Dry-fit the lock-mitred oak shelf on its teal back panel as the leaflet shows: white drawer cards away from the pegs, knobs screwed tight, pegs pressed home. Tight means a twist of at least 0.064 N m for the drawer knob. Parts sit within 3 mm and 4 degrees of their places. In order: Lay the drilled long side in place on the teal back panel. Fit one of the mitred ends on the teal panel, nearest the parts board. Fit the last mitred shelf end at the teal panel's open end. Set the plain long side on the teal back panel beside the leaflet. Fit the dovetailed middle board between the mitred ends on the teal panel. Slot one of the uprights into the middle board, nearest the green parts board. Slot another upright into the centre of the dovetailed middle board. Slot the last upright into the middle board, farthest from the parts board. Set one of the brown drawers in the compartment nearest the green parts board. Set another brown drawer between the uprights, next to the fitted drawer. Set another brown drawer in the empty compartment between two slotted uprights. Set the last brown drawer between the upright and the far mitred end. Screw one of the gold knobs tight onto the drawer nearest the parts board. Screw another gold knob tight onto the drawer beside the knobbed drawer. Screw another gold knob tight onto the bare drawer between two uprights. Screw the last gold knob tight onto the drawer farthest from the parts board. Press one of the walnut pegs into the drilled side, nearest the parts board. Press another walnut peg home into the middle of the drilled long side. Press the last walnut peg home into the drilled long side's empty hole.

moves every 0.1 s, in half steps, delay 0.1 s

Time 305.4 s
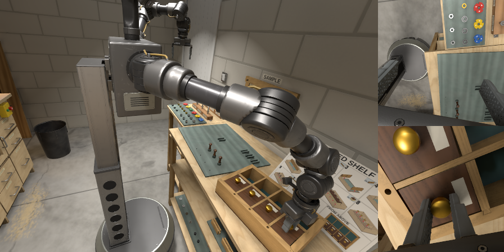C527 R605641346500600500592500539024e554534343 L489537581500600500600500508110e427468585

R498498501500502500500
R498500501500536500500
R500500500500582500500
R500500500500614500500
R500500500500624500500
R500500500500624500500
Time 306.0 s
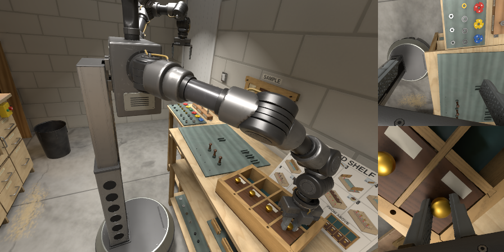C527 R604641346500600500599500485024e553536342 L489537581500600500600500508110e427468585

R500500500500622500500
R500500500500622500500
R500500500500624500500
R500500500500624500500
R500500500500624500500
